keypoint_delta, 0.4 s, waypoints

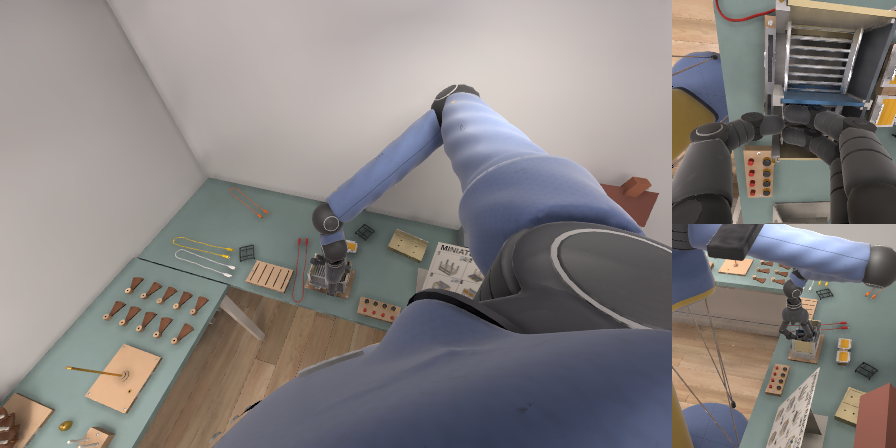R 0 861 384, 2 100 6, 27 -6 96, 0, tips 0 -11 158, 15 9 160, -15 9 160. Base. Camera 937, 0 79 61, 100 0 0

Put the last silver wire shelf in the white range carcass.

R500502501500501499500501499t500507495i500493497m500493497 B500500500
